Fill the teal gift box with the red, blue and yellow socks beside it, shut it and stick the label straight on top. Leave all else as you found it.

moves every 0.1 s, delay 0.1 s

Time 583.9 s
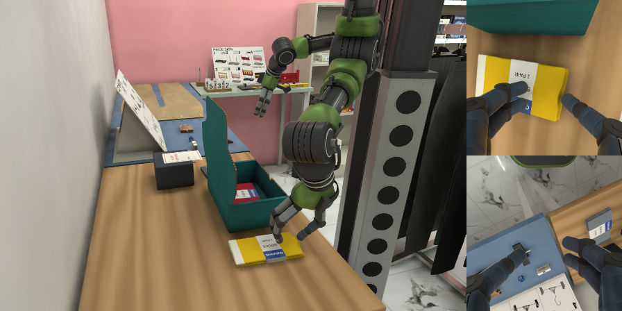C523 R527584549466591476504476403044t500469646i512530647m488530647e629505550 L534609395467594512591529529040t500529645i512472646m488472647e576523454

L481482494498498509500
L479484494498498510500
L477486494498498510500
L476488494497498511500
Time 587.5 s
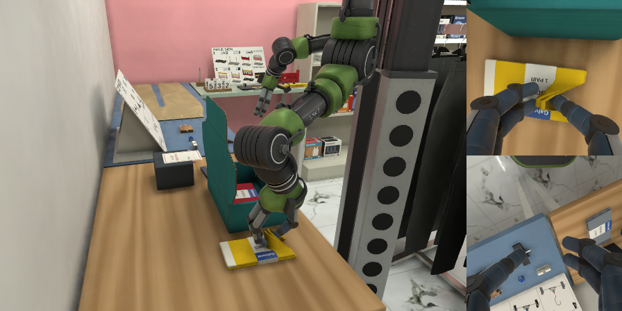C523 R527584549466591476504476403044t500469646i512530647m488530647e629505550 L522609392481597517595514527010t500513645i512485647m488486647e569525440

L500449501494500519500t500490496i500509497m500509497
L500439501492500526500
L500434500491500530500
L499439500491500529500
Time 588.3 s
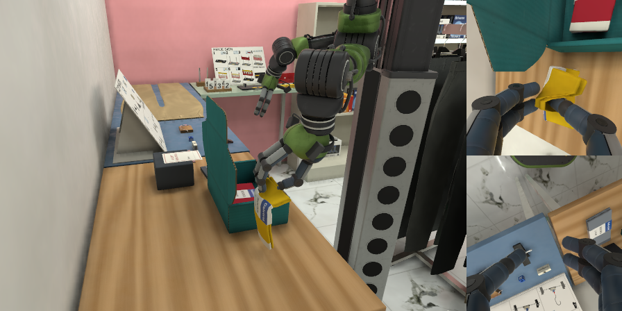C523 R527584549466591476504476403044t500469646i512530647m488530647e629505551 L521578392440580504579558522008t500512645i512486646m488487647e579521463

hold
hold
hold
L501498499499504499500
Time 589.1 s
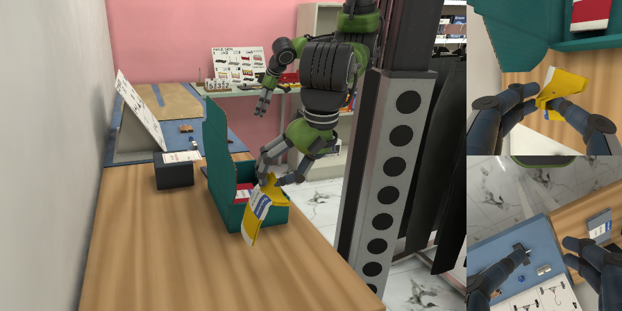C523 R527584549466591476504475403044t500469646i512530647m488530647e629505550 L521576392440580507580559513008t500512645i512486646m488487647e579521462

L507486493494537489500
L506486495495539490500
L506485497495539490500
L504486501496540491500
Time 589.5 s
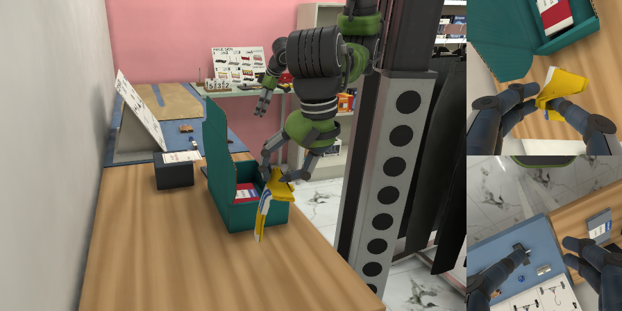C523 R527584549466591476504476403044t500469646i512530647m488530647e629505550 L524572390455586522584549477008t500512645i512486646m488487647e577523456

L503485504496540491500
L500486508497541492500
L498485512498541492500
L495485518499541493500
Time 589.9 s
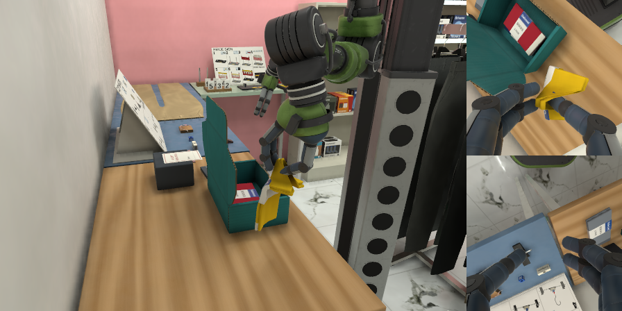C523 R527584549466591476504476403044t500469646i512530647m488530647e629505550 L525567391477591534570540441008t500512645i512486646m488487647e576523451

L493485525500541494500
L489486534500541496500
L485486544501540498500
L481486557501538500500
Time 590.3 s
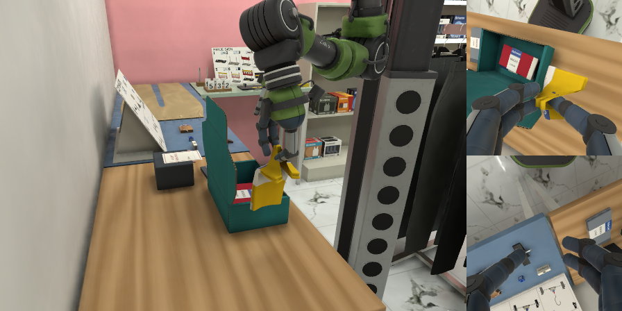C523 R527584549466591476504476403044t500469646i512530647m488530647e629505550 L524563398500592538539535415008t500512645i512486646m488487647e579524448

L478488567501534503500
L477491576500526507500
L477494581499517511500
L481498580498507515500
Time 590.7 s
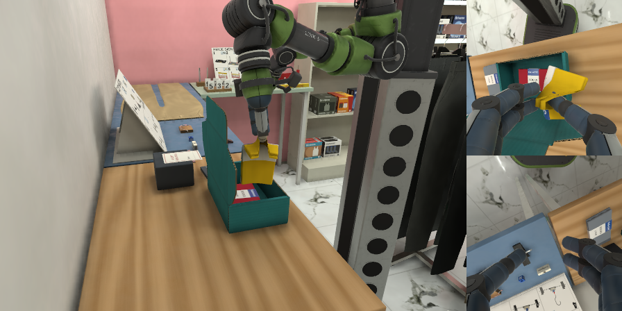C523 R527584549466591476504476403044t500469646i512530647m488530647e629505550 L517559417514593535503535406008t500512645i512486646m488487647e587522445

L486503575497497518500
L493507565496489520500m500509496
L499509555496483521500
L504511544496480521500
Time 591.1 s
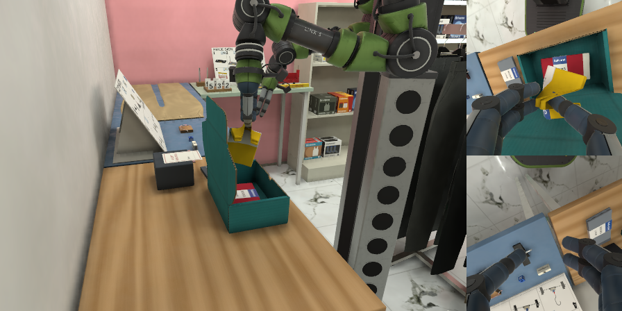C523 R527584549466591476504476403044t500469646i512530647m488530647e629505550 L512559442499596530494529405008t500512645i512486646m488487647e597520433

L506511534497479520500
L506510524498482516500
L505507515499486512500
L503504508500492507500
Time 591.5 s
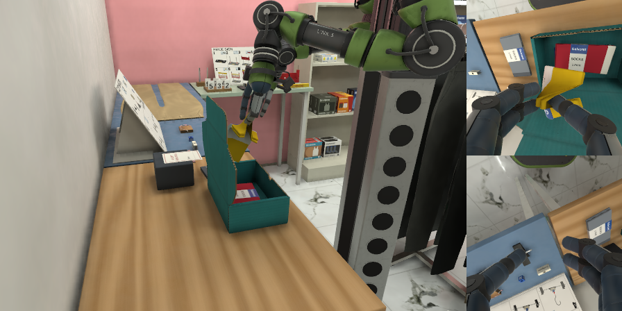C523 R527584549466591476504476403044t500469646i512530647m488530647e629505550 L513563454473594522508525404008t500512645i512486646m488487646e601516417

L502502504500496504500
hold
hold
L500500500
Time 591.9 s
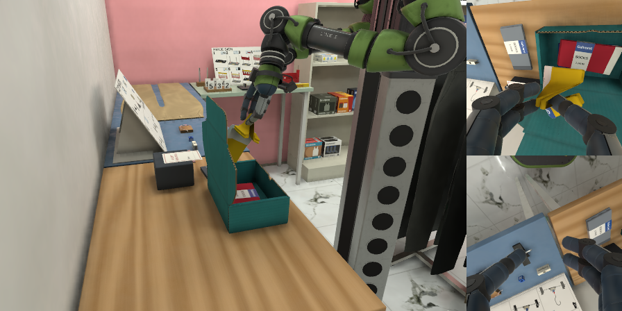C523 R527584549466591476504476403044t500469646i512530647m488530647e629505550 L513564456465592519514525404008t500512645i512486646m488487646e600515412

hold
hold
hold
L499500499
hold
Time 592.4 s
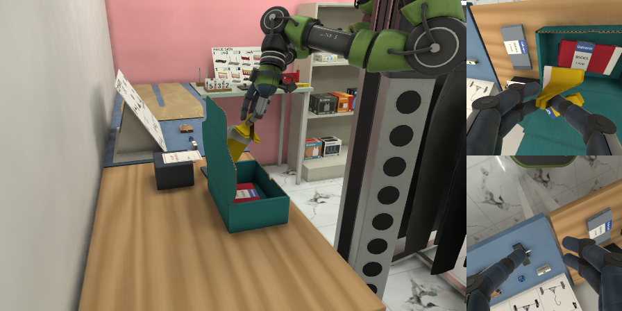C523 R527584549466591476504476403044t500469646i512530647m488530647e629505550 L513564456465592519514525404008t500512645i512486646m488487646e600515412

hold
hold
L499506501501501497500
L498513501502501493500
L496525501504502488500t500491497i500509497
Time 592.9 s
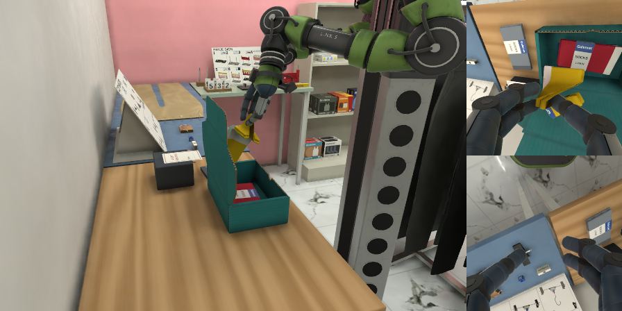C523 R527584549466591476504476403044t500469646i512530647m488530647e629505550 L513564456466592520514525404008t500512645i512486646m488487646e600515413

L495534500505503483500
L496539495505504483500
L498537488504504485500
L501532478503504490500
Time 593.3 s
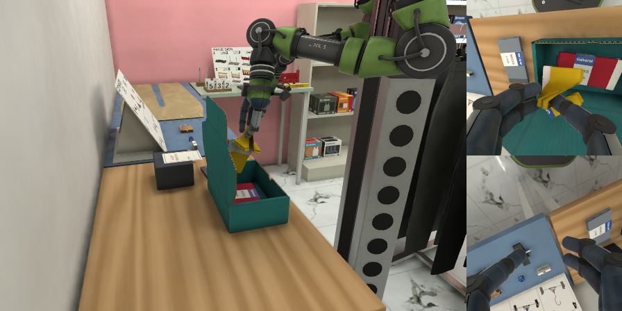C523 R527584549466591476504476403044t500469646i512530647m488530647e629505550 L512574456481595525515528405008t500513646i512487646m488488646e598518421

L503526471501504494500
L504524467500504498500
L504524467500504500500
L503526468499504500500
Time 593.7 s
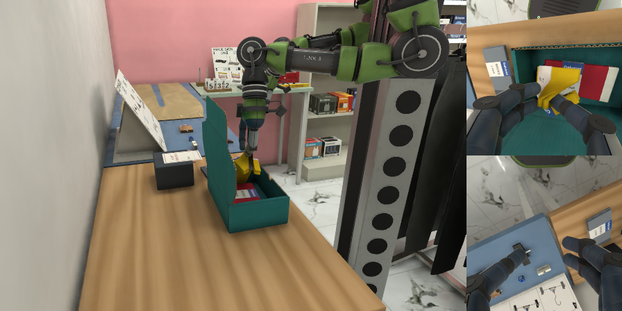C523 R527584549466591476504476403044t500469646i512530647m488530647e629505550 L513583448491596528513529405008t500513646i512487646m488488646e599519428

L502527471499504500500
L500528474499504500500
L500529478t500489496m500507498
L499528483
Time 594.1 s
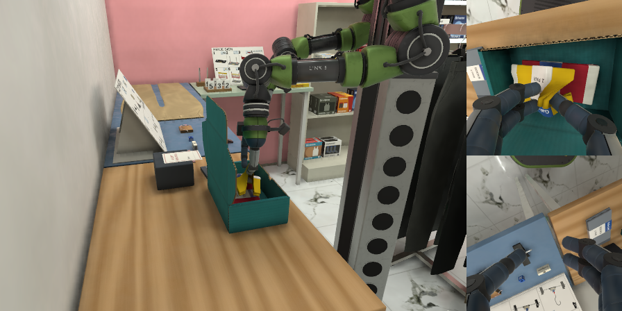C523 R527584549466591476504476403044t500469646i512530647m488530647e629505550 L514592438493596528509529405008t500513646i512487646m488488646e601519434

L499526488
L499521492
L500515496
L500509498
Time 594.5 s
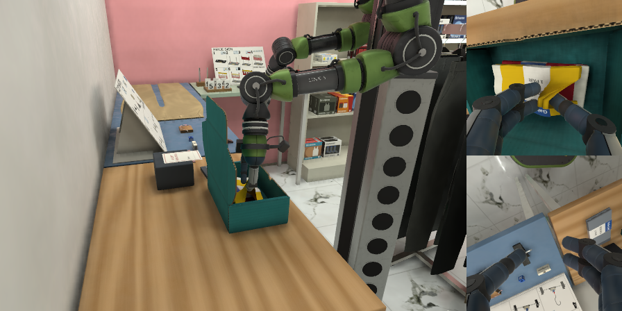C523 R527584549466591476504476403044t500469646i512530647m488530647e629505550 L513600434493596528508529404008t500512646i512487646m488488646e599519438

hold
hold
L500501500500501500500
hold
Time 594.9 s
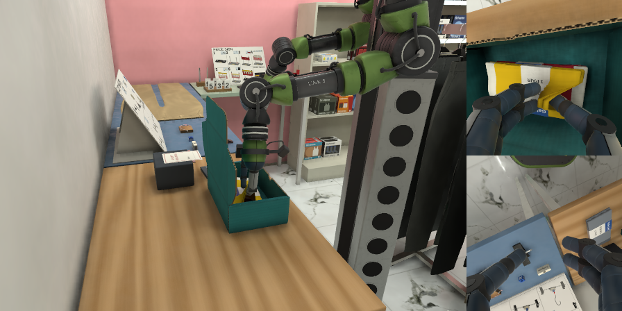C523 R527584549466591476504476403044t500469646i512530647m488530647e629505550 L513603433493596528508528404008t500512646i512487646m488488646e598519438

hold
hold
R497499494497501498500t500505500i500495500m500495500 Lt500495498i500504499m500504499
R493498487493503496500 L500499500t500501500i500501500m500501500
